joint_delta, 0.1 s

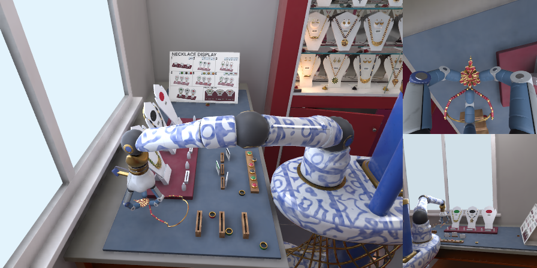R joints -32 69 -52 58 50 73 123, 664 112 922, 1 0 -100, -71 -71 -1, 36, tips 0 -26 132, 23 13 132, -22 12 132. Torso joints 584. Base. Camera 435 715 1602, 5 -83 -55, -100 -5 -1

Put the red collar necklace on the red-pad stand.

R419420491691488428415485t500507496i490493494m510494495 B500500500
